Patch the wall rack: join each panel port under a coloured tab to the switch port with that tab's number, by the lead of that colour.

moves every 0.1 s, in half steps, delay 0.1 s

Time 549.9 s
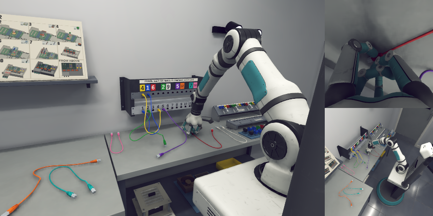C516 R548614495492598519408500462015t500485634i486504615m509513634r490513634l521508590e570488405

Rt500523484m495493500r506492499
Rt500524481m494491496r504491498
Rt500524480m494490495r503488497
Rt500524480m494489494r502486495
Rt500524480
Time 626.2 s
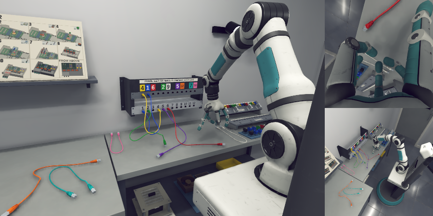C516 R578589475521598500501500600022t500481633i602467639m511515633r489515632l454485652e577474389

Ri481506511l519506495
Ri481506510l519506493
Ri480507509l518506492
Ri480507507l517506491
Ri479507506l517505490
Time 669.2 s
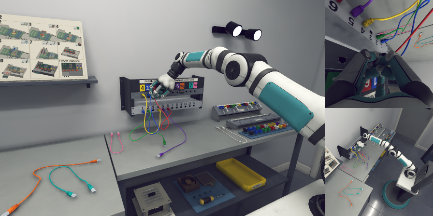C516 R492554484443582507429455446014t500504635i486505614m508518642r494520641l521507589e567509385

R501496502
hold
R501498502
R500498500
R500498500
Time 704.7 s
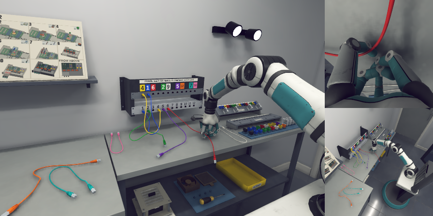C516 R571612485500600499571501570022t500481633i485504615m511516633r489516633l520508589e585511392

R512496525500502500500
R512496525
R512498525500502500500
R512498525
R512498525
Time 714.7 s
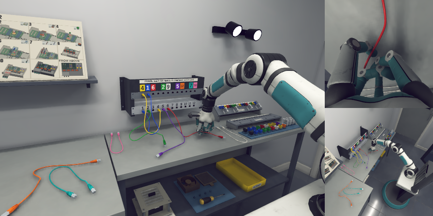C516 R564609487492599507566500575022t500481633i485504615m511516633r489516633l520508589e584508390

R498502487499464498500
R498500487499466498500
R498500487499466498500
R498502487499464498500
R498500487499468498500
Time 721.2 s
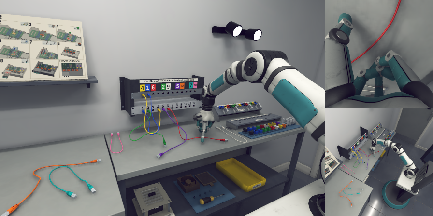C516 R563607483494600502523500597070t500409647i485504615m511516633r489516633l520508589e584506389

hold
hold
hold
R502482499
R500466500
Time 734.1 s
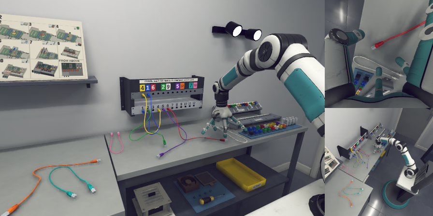C516 R588599474513599499509500600090t500442647i612464629m530541647r470542647l388464629e590495382

Rt500509500m493490492r507490493
Rt500510500m493491488r507491489
Rt500511497m494492490r506491489
Rt500511492m494492493r506492492
Rt500511489m494491497r506492496
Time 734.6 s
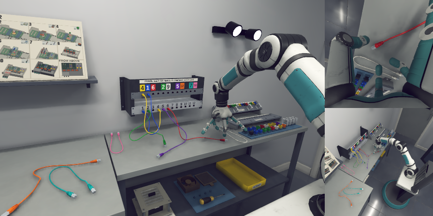C516 R588599474513599499509500600059t500455646i612464629m520527635r480528636l388464629e590495382

Rt500510489m494492499r506492499
Rt500510493m497496500r503495500
Rt500509497m497496500r503496500
Rt500508499r503496500
Rt500506500
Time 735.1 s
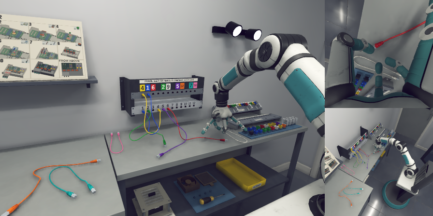C516 R588599474513599499509500600033t500471633i612464629m513518633r486519633l388464629e590495382

Rt500505500
Rt500501499r501499499
Rt500504498i499500502m498497498r502497498l501500501
Rt500502500i501500500m499499500r500500499l499500500
Rt500501499i500499500m499499499r500499499
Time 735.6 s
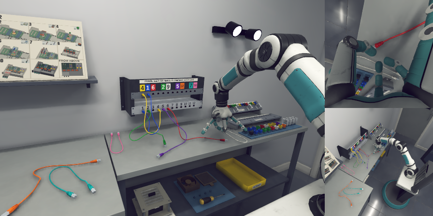C516 R588599474513599499509500600022t500479632i612464629m511515632r490514632l388464629e590495382

Rt500503498i496501503m498497498r502497498l504501503
Rt500501501i499500500m501501501r499501501l501500500
Ri503499497m501501501l498499498
Rt500500502l496499496
Ri504499496
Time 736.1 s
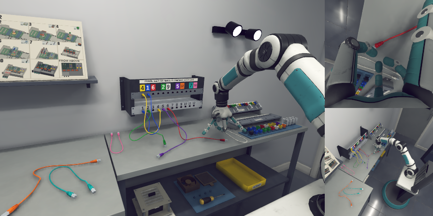C516 R588599474513599499509500600021t500481633i609464632m511515632r489515632l390464632e590495382

Ri503499497l497499497
Ri503499497
Ri503499498
Ri503499497
Ri501500499
Ri501500499
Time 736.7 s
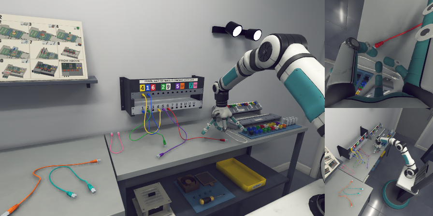C516 R588599474513599499509500600021t500481633i612463630m511515632r489515633l389464631e590495382

hold
R502498499
hold
R502500499
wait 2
Rl495498495
Ri495502504l498499498
Ri486504511l510503508
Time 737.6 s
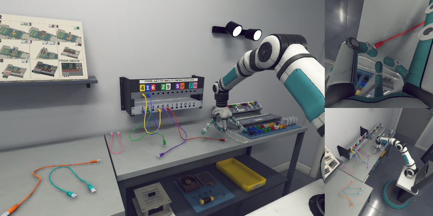C516 R589599475513599499509500600021t500481633i613463629m511515632r489515633l388464630e590495382

Ri486504510l514505511
Ri487504508l517506513
Rl518506511
Rl519506510
Rl520506509
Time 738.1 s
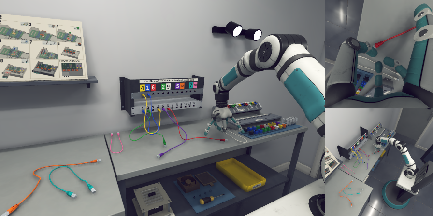C516 R589599475513599499509500600021t500481633i596468641m511515632r489515633l404469642e590495382

Rl520506507
Rl520507506
Rl521507504
Rl521507503
Rl521507501
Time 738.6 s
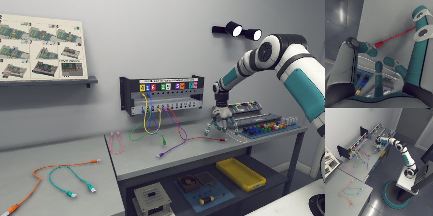C516 R589599475513599499509500600021t500481633i595469641m511515632r489515633l434479653e590495382

Ri493503504l521507500
Ri486505506l521507498
Ri480507508l520506497
Ri480506507l520506495
Ri480506505l519506494
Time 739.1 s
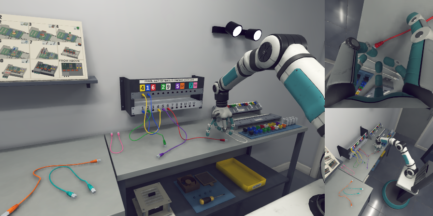C516 R589599475513599499509500600021t500481633i586472645m511515632r489515633l462488653e590495382

Ri480507503l519506492
Ri480507502l518506491
Ri480507500l517506490
Ri480506499l516505489
Ri480506498l516505488
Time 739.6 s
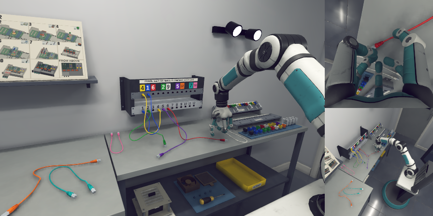C516 R589599475513599499509500600021t500481633i554483652m511515632r489515633l492497642e590495382

Ri480506496l515505487
Ri481506495l514505486
Ri481506493l513504485
Ri482506492l510504486
Ri483506491l507503488
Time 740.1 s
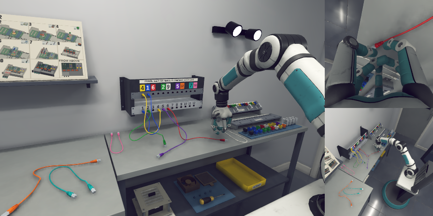C516 R589599475513599499509500600022t500481633i527491647m511516633r489515633l512503626e590495382

Ri484505490l504501491
Ri485505489l502501492
Ri485505488l501500493
Ri486504487l500500494
Ri487504486l500500494
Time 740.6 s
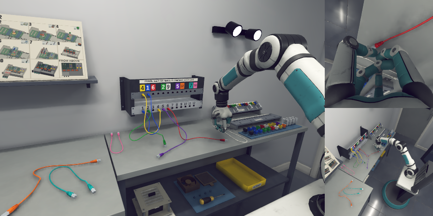C516 R589599475513599499509500600022t500481633i500500632m511515633r489515633l521507608e590495382

Ri488504485l500500494
Ri489504485l499500494
Ri490504485l499499495
Ri492503486l498499496
R499514498
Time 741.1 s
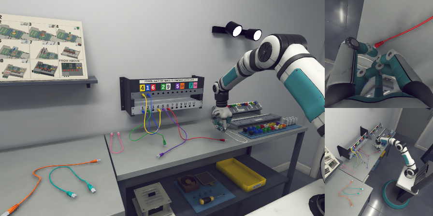C516 R589599475513599499509500600022t500482634i489503619m511515633r489516633l522508596e590495382

R496532498
R496540498
R499534498i495502492
R502530499
R504526499
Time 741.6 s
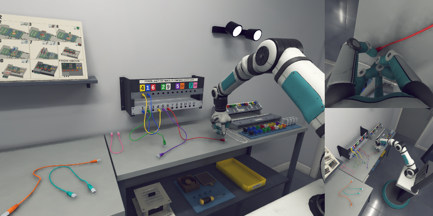C516 R588605475513599498509500600022t500481633i486504615m511515633r489516633l521507590e589498385

R506520498
R503514498
R502510499
R501508497
R501508497
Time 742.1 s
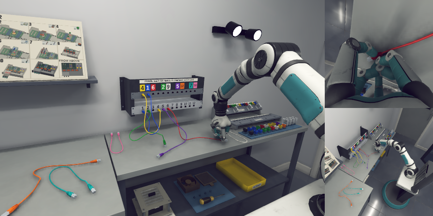C516 R589612475513599498509500600022t500481633i486504615m511515633r489516633l521507590e589501386

R501508497
hold
hold
hold
hold
Rt500512504m495493501r505493501
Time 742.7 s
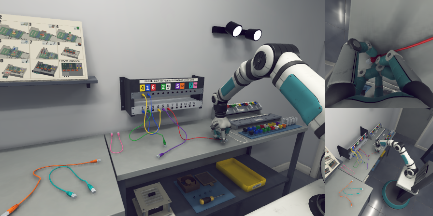C516 R589614474513599499509500600022t500481633i486504615m511515633r489516633l521507590e589501387

Rt500517499
Rt500522489m495493501r505493501
Rt500524481m494492498r506492499
Rt500524480m494492498r505492499
R502500499t500523480r504490498
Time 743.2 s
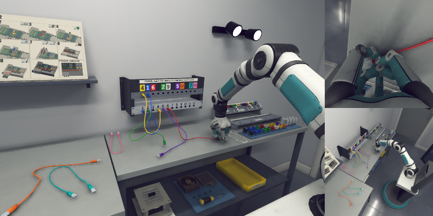C516 R588613474513599499509500600006t500496635i486504615m508511636r493514637l521507590e589501387

Rt500523479m494490496r502487496
Rt500523479m494489494
Rt500524479r502486494
hold
hold
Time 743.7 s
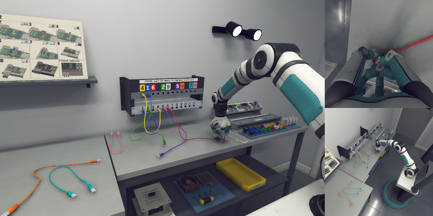C516 R588613475513599499509500600005t500499637i486504615m507512638r493515640l521507590e589501386

hold
hold
hold
R503506498499500498500t500519481
R504502499t500517484m497492496r502488495
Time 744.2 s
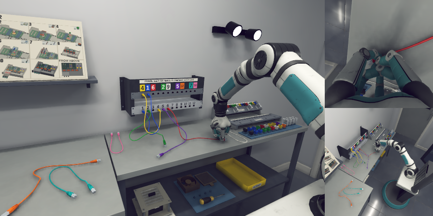C516 R588613475513599499509500600005t500500638i486504615m506513639r493516640l521507590e589501386

R503496498
R502488499t500518483r502488494
R499482498m496490495
R497478499m496490494
R497480499
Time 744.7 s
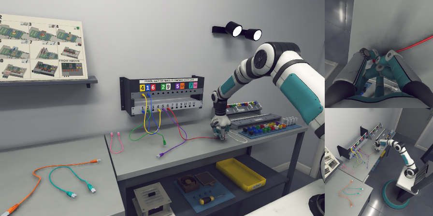C516 R588610475514599499509500600006t500500638i486504615m506515640r493516641l521507590e589500386

R497482499
R499488498
hold
R501498497
hold
hold
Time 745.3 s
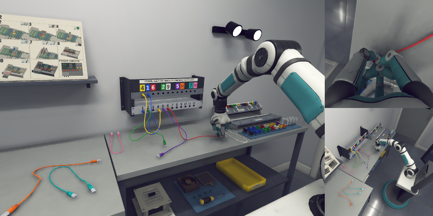C516 R588607475514599499509500600007t500501638i486504615m506515640r493516641l521507590e589499385

hold
hold
hold
hold
hold
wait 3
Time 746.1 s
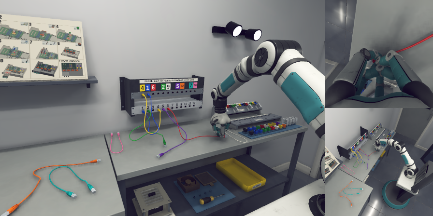C516 R588607475514599499509500600007t500501638i486504615m506515640r493516641l521507590e589499385

hold
hold
hold
R516470509500508507500
R532442519503516515500
R540424524505522518500
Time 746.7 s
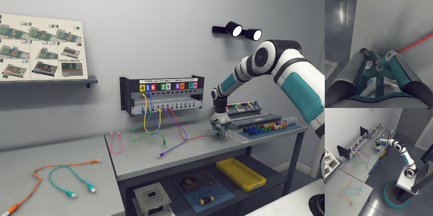C516 R588606475512599498511500599007t500501638i486504615m506515640r493516641l521507590e590499385

R531420520507526517500
R512412511513538513500
R496404501520550508500
R483400492521556505500
R478402489521558505500
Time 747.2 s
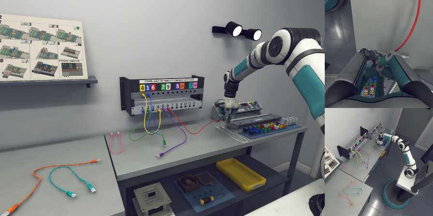C516 R594584480500600507541493591006t500500638i486504615m506515640r493516641l521507590e596490378

R477410491520560508500
R480420492517562510500
R486436493511562512500
R487450492506562513500
R490460492506564515500
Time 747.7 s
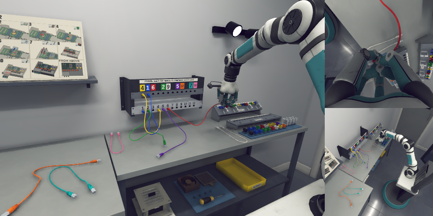C516 R588561479501597523584487553007t500501638i486504615m506515640r493516641l521507590e594478365

R491464494504564517500
R491466494502562518500
R491468494502562518500
R491468494500560522500
R494470494499556527500
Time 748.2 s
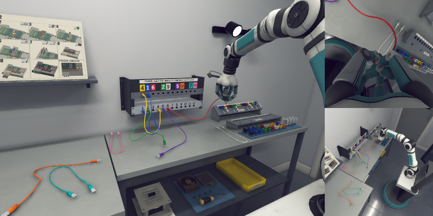C516 R586553478501597525600499503007t500501638i486504615m506515640r493516641l521507590e593475361

R498478497497548538500
R502488496496538551500
R504494495498530557500
R504498495502528559500
R502500496506526559500
